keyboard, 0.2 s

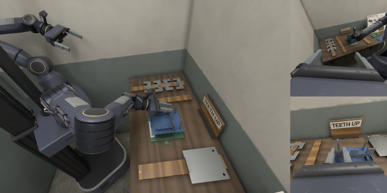R 82 546 456, 90 42 9, 10 0 -100, 24. L -412 267 723, 88 43 -20, -29 14 -95, 110. Base. Camera 1508, -6 70 71, 100 8 0

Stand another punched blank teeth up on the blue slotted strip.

R> z11
